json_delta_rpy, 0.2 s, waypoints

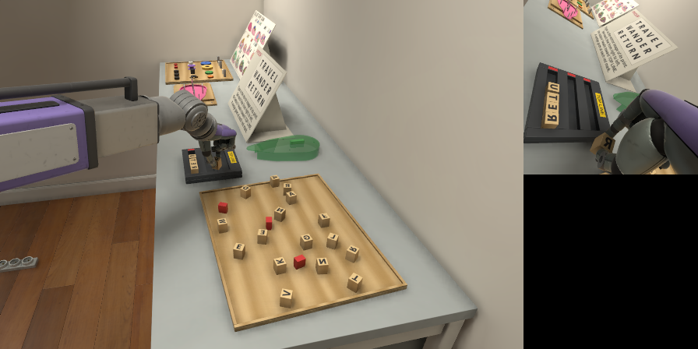R 695 283 910, 9 7 -99, 82 56 12, 0, tips 15 33 122, 16 63 122, 7 33 73, -8 29 66, -17 31 59. Base. Camera 329 -473 1385, 47 70 -53, 83 -55 1

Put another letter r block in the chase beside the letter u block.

{"arm": {"position": {"x": -2.8, "y": 49.9, "z": 0.0}, "rotation": {"roll": 0.7, "pitch": -1.7, "yaw": -16.5}, "thumb": {"thumb_x": 1.3, "thumb_y": 7.8, "thumb_z": -2.3}, "index": {"index_x": 1.1, "index_y": -6.9, "index_z": -1.1}, "middle": {"middle_x": -0.1, "middle_y": -0.1, "middle_z": 0.4}, "ring": {"ring_x": -0.2, "ring_y": 0.0, "ring_z": -0.8}, "little": {"little_x": 0.9, "little_y": -0.4, "little_z": 1.2}}, "base": {"forward": 0.1, "left": -0.4, "turn_left": 0.0}}
